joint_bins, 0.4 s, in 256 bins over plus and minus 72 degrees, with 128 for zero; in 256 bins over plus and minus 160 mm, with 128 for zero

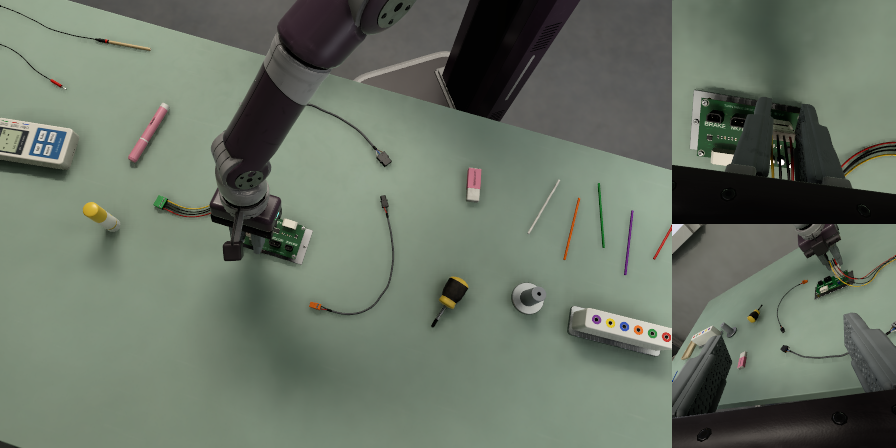R joints 1 2 85 90 -75 -77 -152, 340 18 242, 27 94 -22, 85 -34 -41, 94. L joints 19 68 18 56 161 -27 51, 572 403 57, 15 21 -97, 81 -58 0, 22. Torso joints 854. Camera 511 646 924, -9 -25 -96, -95 31 1

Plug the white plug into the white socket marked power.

128 128 128 128 128 128 128 255 128 130 128 127 128 128 128 33 128
